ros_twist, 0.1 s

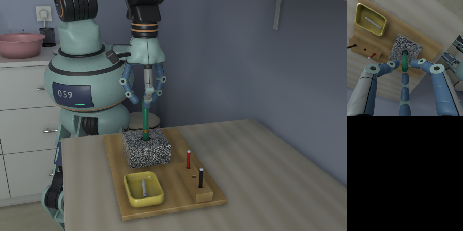R 372 352 167, 0 0 -100, -90 -43 0, 30, tips 0 -23 147, 20 11 146, -20 12 147. Base. Camera 1126 563 446, -91 -17 -38, -19 98 2

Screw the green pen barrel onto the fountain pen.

twist: {linear: {x: 0.000, y: -0.001, z: 0.057}, angular: {x: 0.00, y: 0.00, z: 0.00}}
gripper: {position: 0.030}
thumb: {thumb_x: 0.000, thumb_y: 0.000, thumb_z: 0.000}
index: {index_x: 0.000, index_y: 0.000, index_z: 0.000}
middle: {middle_x: 0.000, middle_y: 0.000, middle_z: 0.000}
cmd_vel: {linear: {x: 0.000, y: 0.000}, angular: {z: 0.00}}
